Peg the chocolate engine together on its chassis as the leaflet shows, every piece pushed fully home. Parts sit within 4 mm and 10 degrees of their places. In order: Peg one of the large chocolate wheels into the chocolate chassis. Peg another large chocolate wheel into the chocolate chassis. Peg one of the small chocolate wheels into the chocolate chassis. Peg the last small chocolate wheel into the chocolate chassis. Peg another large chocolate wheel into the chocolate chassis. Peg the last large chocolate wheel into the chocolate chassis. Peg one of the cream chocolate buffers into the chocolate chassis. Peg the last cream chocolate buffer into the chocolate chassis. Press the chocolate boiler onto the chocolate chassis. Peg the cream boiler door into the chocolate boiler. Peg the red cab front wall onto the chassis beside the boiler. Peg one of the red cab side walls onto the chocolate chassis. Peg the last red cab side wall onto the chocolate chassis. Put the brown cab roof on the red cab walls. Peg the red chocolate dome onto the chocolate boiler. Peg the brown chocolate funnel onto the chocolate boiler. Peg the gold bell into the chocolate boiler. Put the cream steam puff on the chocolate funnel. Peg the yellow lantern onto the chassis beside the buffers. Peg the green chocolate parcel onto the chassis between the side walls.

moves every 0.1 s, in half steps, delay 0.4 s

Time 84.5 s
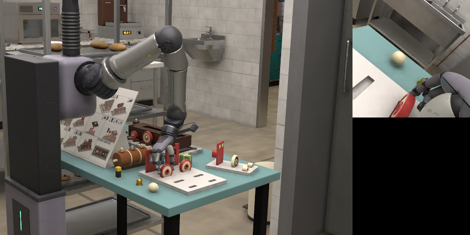C513 R492644685517597481425500434028t513510604i513567605m505537561r492534554e492535683

Rt501512499m500500497r500500498
Rr500500498
hold
R498496502m500500498r500500498
R498488502
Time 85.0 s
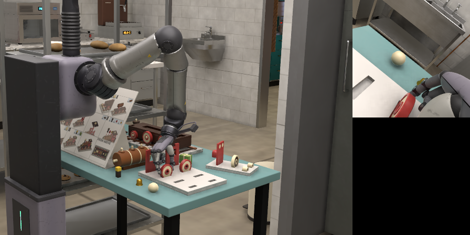C513 R492644685517597481425500434028t512511604i513567605m505537557r492534551e492535683

R498474502
R498452502m500501498r500501499
R500430508
R498402529e440438486
R500382557500504500500e434438489
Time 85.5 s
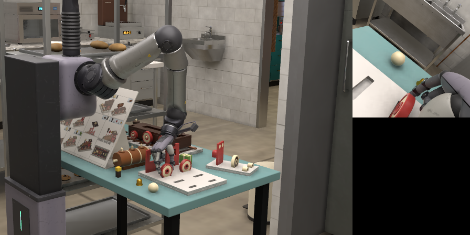C513 R492642685517597481425500434028t512511605i513566605m505537554r492534548e491534682

R500386598500514498500r500501499e457454507
R499406633502528498500e486474533
R501438661503542495500e520494565
R502466677505552495500e535508589
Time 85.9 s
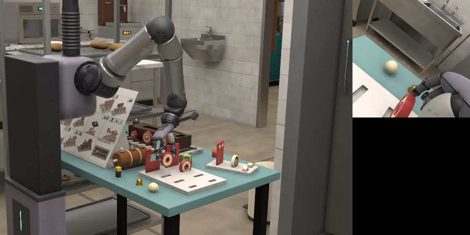C513 R493626690517597481425501434028t512511605i513566605m505538553r492535548e483524681

R502484686505562493500
R498494688504568491500
R498498688504574489500
R498500690504578489500
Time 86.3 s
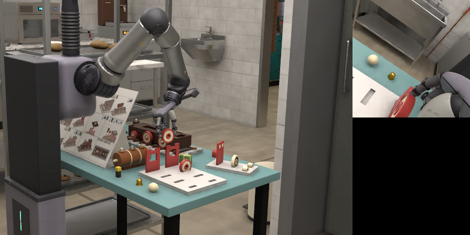C513 R493616711517596479414504449028t512511605i513566605m505538553r492536547e483521689

R498502690504582489500
R498502690501582487500
R500502690501582487500
R500502690500580488500
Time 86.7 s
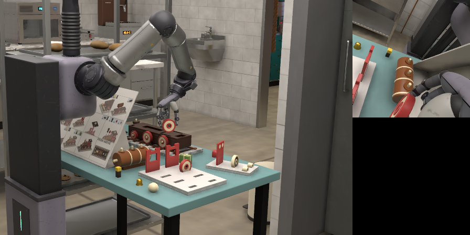C513 R494615740513596474402510485028t512511605i513566605m505538553r492536547e487525707

R500508690498576490500
R499518684498572490500
R498546666496566493500
R498576637496558493500
